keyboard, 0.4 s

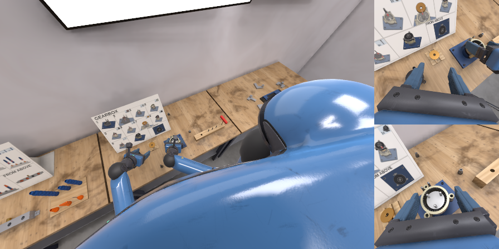R -82 799 343, 2 64 77, 100 0 -3, 86. L -270 745 242, 15 77 63, 97 0 -23, 60. Base. Camera 881, 0 86 51, 100 0 0

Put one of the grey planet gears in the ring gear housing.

R> r9
